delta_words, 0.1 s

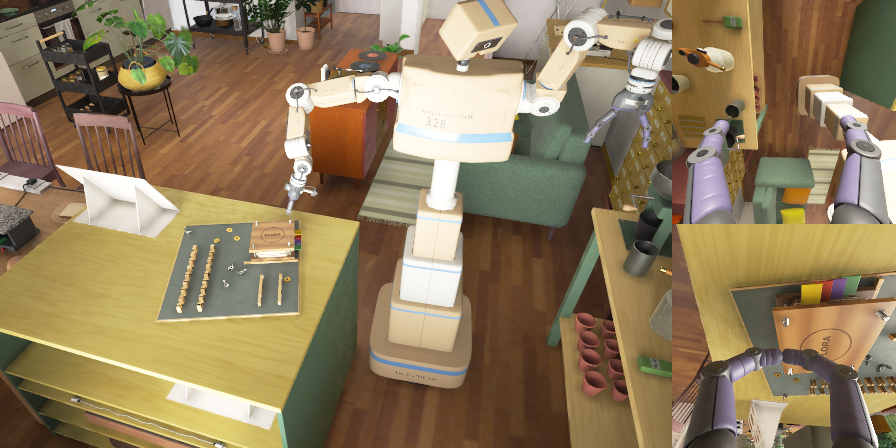R -207 1109 1456, -31 95 2, -8 0 -100, 0, tips 0 -9 129, 0 5 130. L 762 626 1125, 0 100 0, -98 0 22, 126, tips 0 75 146, 0 -74 147. Base. Camera 1241, -1 63 78, 100 1 0

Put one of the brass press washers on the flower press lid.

R away 1t500502500i500497498 L away 1 tipaway 0 B502500499
